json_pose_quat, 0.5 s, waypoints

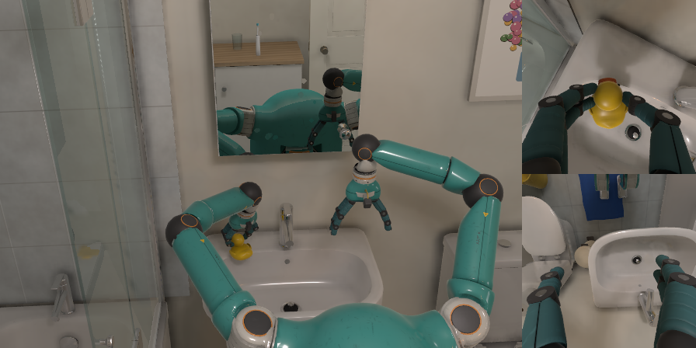R 433 -71 1106, 0 0 -100, 0 100 0, 126, tips 0 -75 146, 12 74 147, -12 74 147. L 687 261 914, 38 17 -91, 41 -91 1, 33, tips 0 25 145, 12 -24 146, -12 -26 146. Camera -907 247 1998, 88 -3 -47, -5 -100 -2
{"right": {"position": [0.433, -0.071, 1.106], "rotation": [0.000, -0.001, -1.000, -0.001], "gripper": 0.126, "thumb": [0.000, -0.075, 0.146], "index": [0.012, 0.074, 0.147], "middle": [-0.012, 0.074, 0.147]}, "left": {"position": [0.687, 0.261, 0.914], "rotation": [0.042, -0.955, -0.206, -0.211], "gripper": 0.033, "thumb": [0.000, 0.025, 0.145], "index": [0.012, -0.024, 0.146], "middle": [-0.012, -0.026, 0.146]}}

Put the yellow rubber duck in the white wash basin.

{"left": {"position": [0.627, 0.199, 0.823], "rotation": [0.040, -0.955, -0.207, -0.206], "gripper": 0.019, "thumb": [0.000, 0.012, 0.141], "index": [0.012, -0.015, 0.144], "middle": [-0.012, -0.017, 0.144]}}
